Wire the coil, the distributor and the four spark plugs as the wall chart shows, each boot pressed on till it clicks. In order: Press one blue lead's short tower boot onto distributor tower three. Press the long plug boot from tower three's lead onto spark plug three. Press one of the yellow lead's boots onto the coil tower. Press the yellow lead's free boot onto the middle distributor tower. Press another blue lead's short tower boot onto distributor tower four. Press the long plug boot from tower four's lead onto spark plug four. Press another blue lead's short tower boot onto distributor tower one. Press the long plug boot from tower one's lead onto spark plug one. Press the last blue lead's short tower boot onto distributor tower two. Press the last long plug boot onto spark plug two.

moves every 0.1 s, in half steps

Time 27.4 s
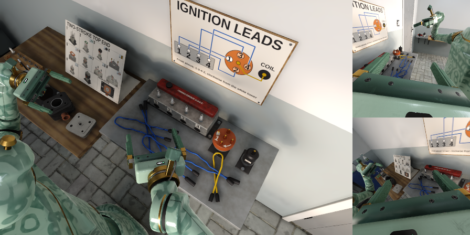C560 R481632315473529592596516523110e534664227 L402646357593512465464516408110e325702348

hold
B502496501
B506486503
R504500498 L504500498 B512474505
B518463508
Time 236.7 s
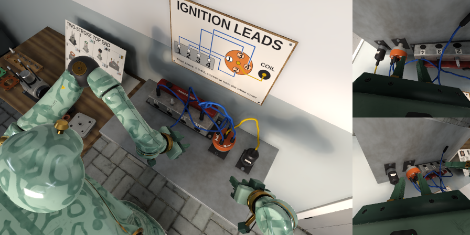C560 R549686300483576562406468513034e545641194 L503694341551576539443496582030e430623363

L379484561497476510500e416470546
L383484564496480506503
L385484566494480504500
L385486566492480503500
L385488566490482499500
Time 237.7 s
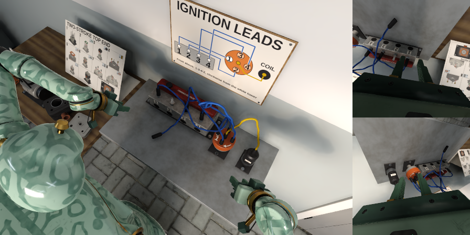C560 R548686300483576562406468513034e545641194 L441688377543582539422512561033e356625377

L389494564489492485500
L391494560489492483500
L391494562489492481500
L395494561491494481500
L435498537495498488500
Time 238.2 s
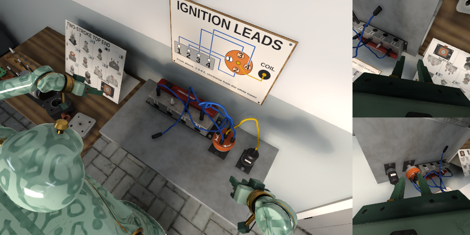C560 R548686300483576562406468513034e545641194 L413686393555577533423532555033e318654352

hold
hold
L500500500
R494500506498502502497
R462504531491508509500
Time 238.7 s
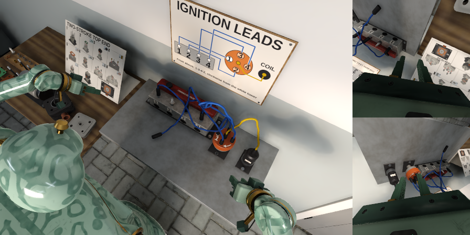C560 R547686301482577561407467515031e546642195 L412686393555576533423532555033e316656349

R428512559483516517500
R412514574481522519500
R412512576481522519500e541588625
R410512574480522521500
R408516574480522521497
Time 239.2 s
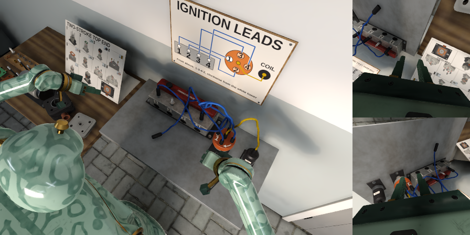C560 R523690321478584550419456539029e557664224 L413686393555577533423532555033e316656349

R412520574480522521500
R410524574482522521500
R413528570482522521500
R413530570482522521500
R413536568482522521500
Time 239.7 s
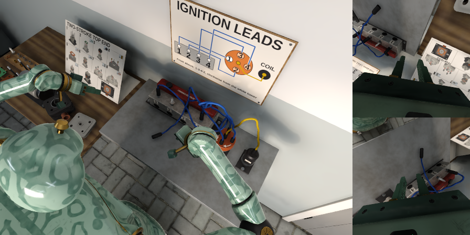C560 R499698341471587539438452562028e554671259 L412686393555577533423532555033e316656349

R415542566482520521500
R417550566482520521500e448536586
R426558559483520519500e445542570
R438570548485520517500
R454570533489516515500
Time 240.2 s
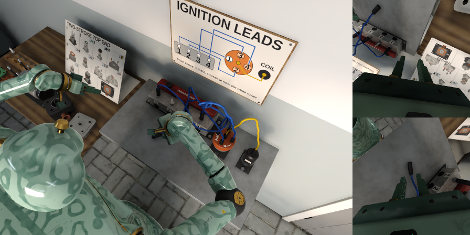C560 R479713358462588530459455579028e540680281 L412686394555577533423532555033e316656349

R477542514495510510500 L500498498
R496516504
hold
R500500498
hold
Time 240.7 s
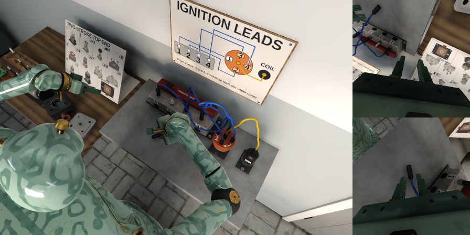C560 R477717359461587530463455581028e537684282 L412686393555577533423532555033e316656349

hold
hold
hold
R502498500
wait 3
R490526505
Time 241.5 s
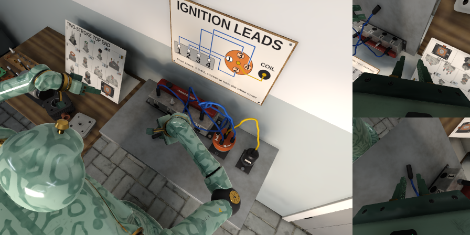C560 R477717359460587530463455581028e538684282 L412686393555577533423532555033e316656349

R481554511498498500500
R479558513
R483546513
R487534507
R492522503
